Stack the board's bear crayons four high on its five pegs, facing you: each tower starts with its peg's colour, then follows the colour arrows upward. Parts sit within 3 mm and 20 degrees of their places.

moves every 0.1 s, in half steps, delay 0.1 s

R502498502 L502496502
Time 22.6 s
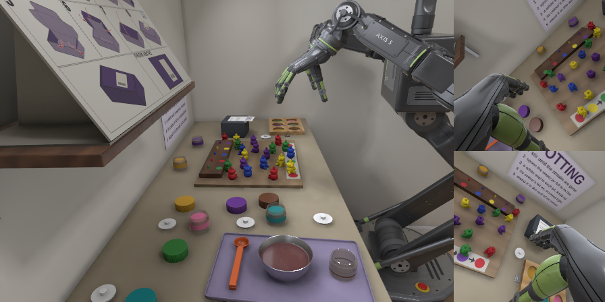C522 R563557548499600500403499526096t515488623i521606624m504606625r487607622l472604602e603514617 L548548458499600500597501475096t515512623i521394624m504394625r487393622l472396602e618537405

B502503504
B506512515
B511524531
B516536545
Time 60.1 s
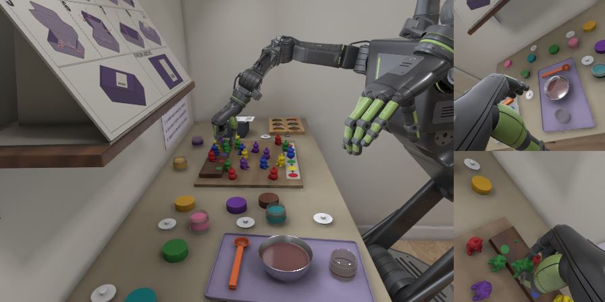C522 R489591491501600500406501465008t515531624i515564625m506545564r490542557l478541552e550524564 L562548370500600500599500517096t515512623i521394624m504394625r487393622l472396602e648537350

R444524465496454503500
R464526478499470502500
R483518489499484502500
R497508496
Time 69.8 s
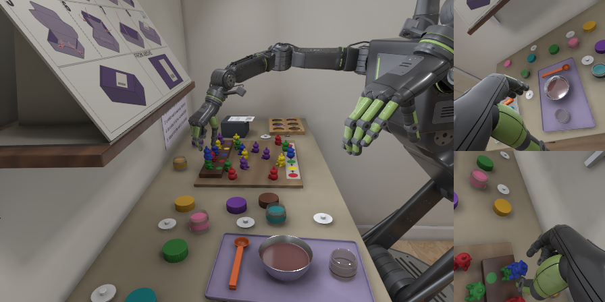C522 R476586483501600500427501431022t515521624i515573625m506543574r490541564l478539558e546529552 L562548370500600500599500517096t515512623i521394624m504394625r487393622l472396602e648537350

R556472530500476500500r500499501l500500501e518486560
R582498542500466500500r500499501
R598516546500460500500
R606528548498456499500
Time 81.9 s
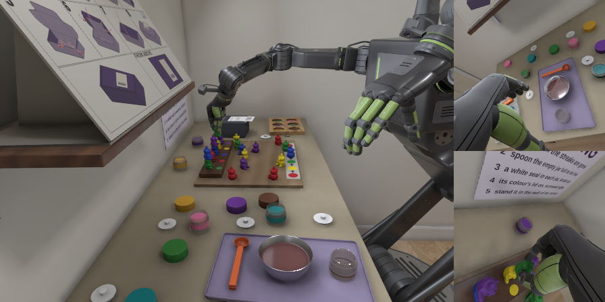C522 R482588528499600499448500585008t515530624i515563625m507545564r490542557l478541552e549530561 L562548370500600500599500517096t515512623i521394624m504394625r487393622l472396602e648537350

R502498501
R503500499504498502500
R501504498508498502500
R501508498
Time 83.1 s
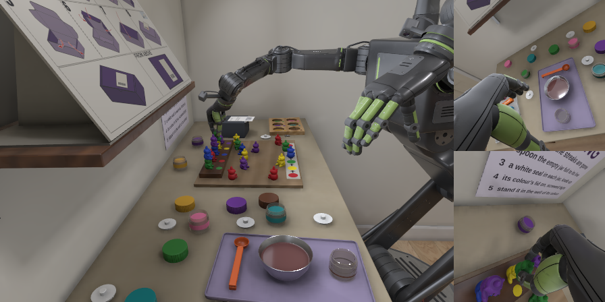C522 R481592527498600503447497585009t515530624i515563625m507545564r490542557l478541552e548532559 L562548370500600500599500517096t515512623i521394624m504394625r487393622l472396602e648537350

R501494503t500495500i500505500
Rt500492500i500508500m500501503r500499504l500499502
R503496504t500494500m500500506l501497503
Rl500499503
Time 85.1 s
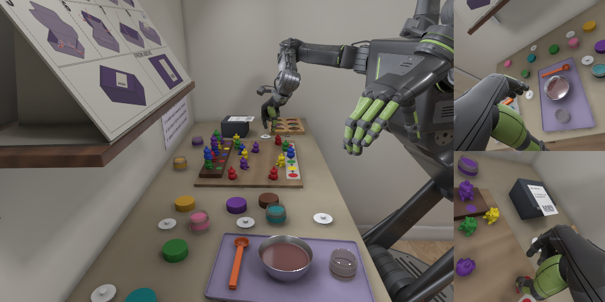C522 R536594540497600500459499591022t515521624i515573625m506543574r490540566l478539560e563527588 L562548370499600500599500517096t515512623i521394624m504394625r487393622l472396602e648537350

R518504505
hold
hold
hold
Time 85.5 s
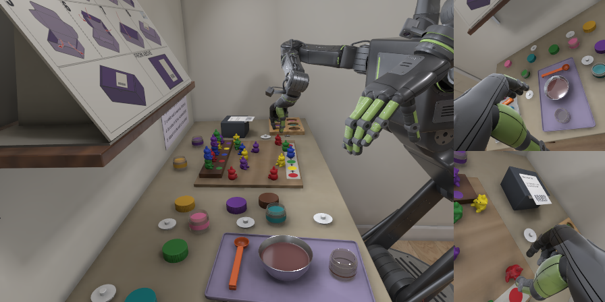C522 R542595542498600500460499592022t515521624i515573625m506543574r490540566l478539560e564528589 L562548370500600500599500517096t515512623i521394624m504394625r487393622l472396602e649536350

R501516503500502500500
R503532504t500505500i500495500
R501538503
R502536501498500499500i500495500
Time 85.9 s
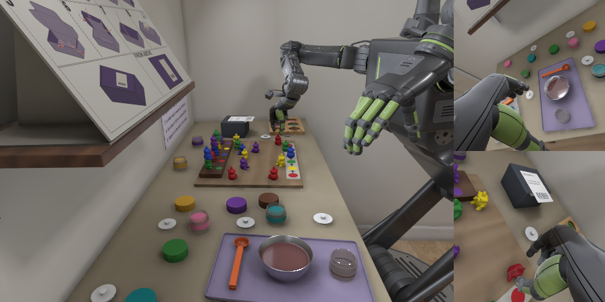C522 R542599542499600501461499592021t515522624i515572625m506543574r490540566l478539560e564530589 L562548370499600500599501517096t515512623i521394624m504394625r487393622l472396602e649536350

R502528501t500504500i500495500
R502518501t500504500i500495500
R501508503i500495500
Rt500504500i500495500
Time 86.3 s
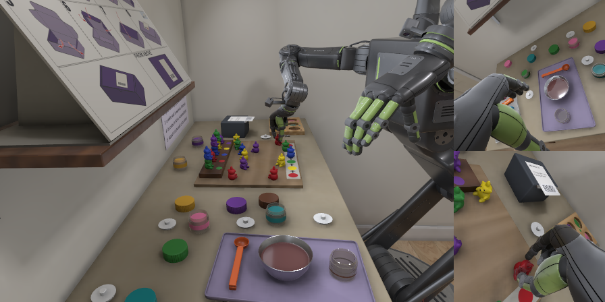C522 R542605542499600500461500592011t515528624i516565626m506543574r490540566l478539560e563533588 L562548370500600500599500517096t515512623i521394624m504394625r487393622l472396602e649536350

Rt500504500i500494500
Rt500502499i500497499
Rt500505498i500494497m500500498r500500498l501500498
Rm500500497r500500497
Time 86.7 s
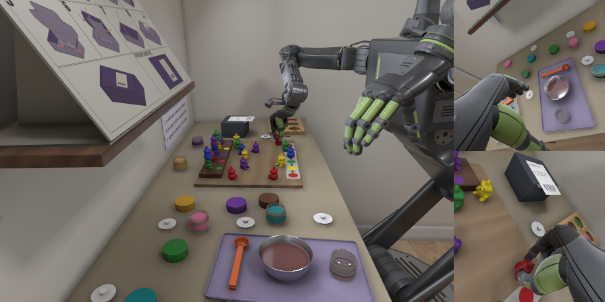C522 R542605542499600500461500592009t515529625i515563626m506544574r490540566l478539560e563533588 L562548370499600500599500517096t515512623i521394624m504394625r487393622l472396602e649536350

R500498500t501508498i501493498l501500497
R488494501500498500500i501494499m500500497r500500497
R471486503500494500500m500500497r500500497l500500498
R436470502500486500500t501508499i501493499m500500497l500500498e501476498
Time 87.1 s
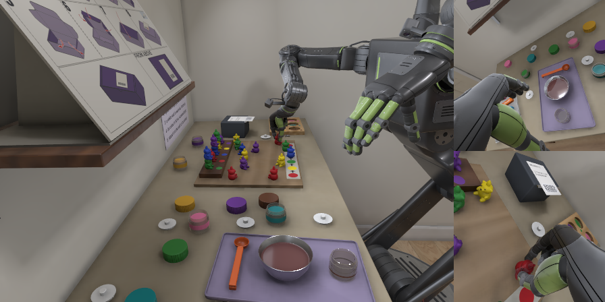C522 R541605542499600500461500592008t515530624i516561625m506544571r490540563l479539557e563533588 L562548370500600500599500517096t515512623i521394624m504394625r487393622l472396602e649536350

R402456502500480500500m500500497r500500497l500500498e499468497
R380448504500476500500m500500497r500501498l501501498e496468491
R374446503499476502500e494472490
R371446503499474502500m500500497r500501498l500501498e488474480
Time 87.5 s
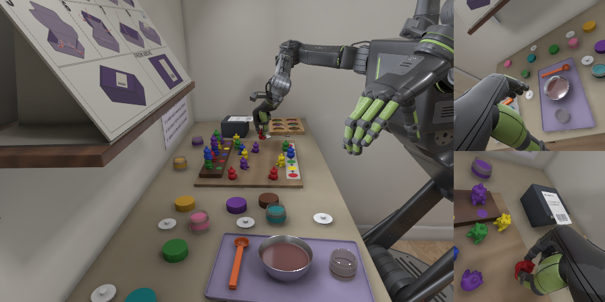C522 R522597542500600500449500586008t515530625i516562626m506544567r490540560l479540554e563528587 L562548370499600500599500517096t515512623i521394624m504394625r487393622l472396602e648537350

R373448504499474502500e483480473 Le502498501
R376460504499474502500e479488468
R388476501499478502500r500502499l500501499e476498464
R421496503499484502500e479506471
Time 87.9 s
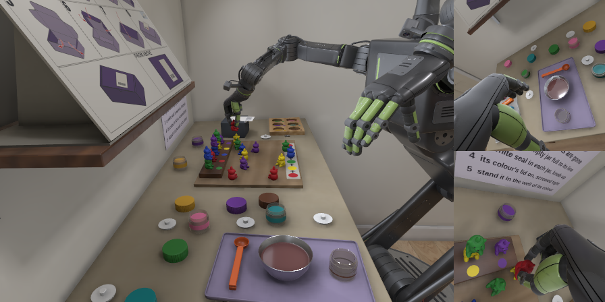C522 R495587542500600500434501575008t515530625i516562626m506544565r490541558l479541553e559523582 L562548370499600500599500517096t515512623i521394624m504394625r487393622l472396602e648537350

R456508501499490502500
R483508502
hold
hold
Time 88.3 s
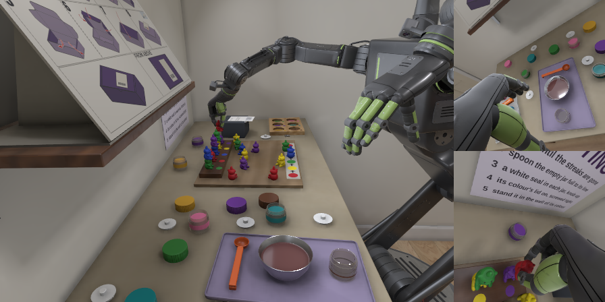C522 R483588542501600499428501569008t515530625i516562626m506544565r490543557l478542552e556525577 L562548370500600500599500517096t515512623i521394624m504394625r487393622l472396602e648536350

hold
R502500501
R502504501499502497500
R503508504496502495500
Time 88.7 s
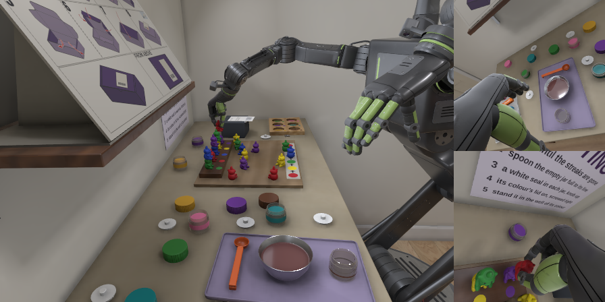C522 R483588542500600499428501570008t515530625i516562626m506544565r490543557l478542552e556525577 L562548370500600500599500517096t515512623i521394624m504394625r487393622l472396602e648537350

R503510504496502495500
R503510504
R502508501
R502508501
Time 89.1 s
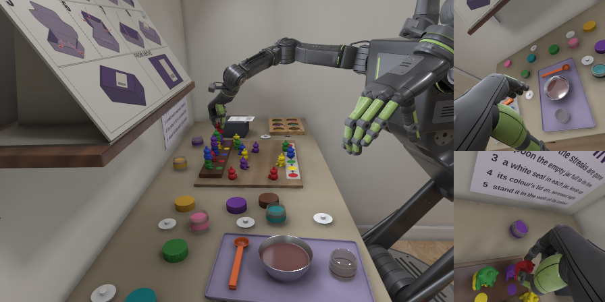C522 R483590542503600497429504570008t515530625i516562626m506544565r490543557l478542552e556526577 L562548370500600500599500517096t515512623i521394624m504394625r487393622l472396602e648537350

R502508501
R502506501
R501504503t500504499i500497499
R501502503t500499500i500501500
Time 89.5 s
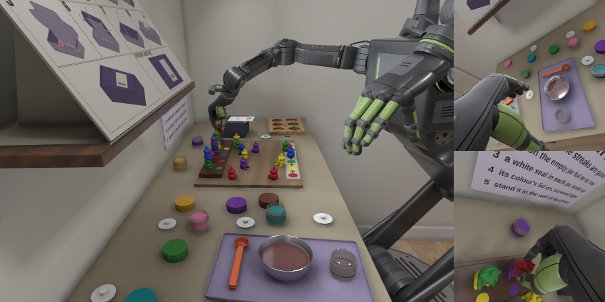C522 R483592542503600497429504570008t515530625i516562626m506544565r490543557l478542552e556527577 L562548370500600500599500517096t515512623i521394624m504394625r487393622l472396602e648537350

Rt500497500i500502500
R502494501t500495500i500504500
Rt500490500i500511500m500500502r500499502l500499501
R502494501t500493500i499509500m500499505r500500504l500500503
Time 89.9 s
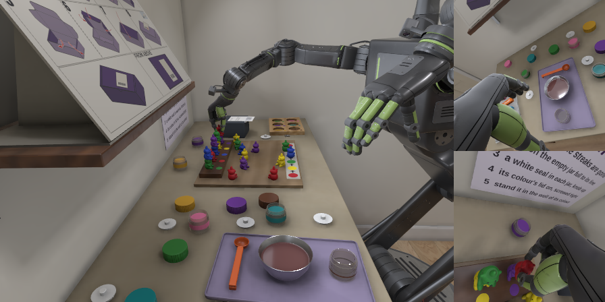C522 R483592542503600497429504570012t515527625i516564626m506544564r490543557l478542552e556527577 L562548370500600500599500517096t515512623i521394624m504394625r487393622l472396602e648537350

Rt500496500m500500504r500500504l500498505
Rm500500506r500499503l500499503
Rt500501500m500500502r499500503
R501494503m500500502l500500502
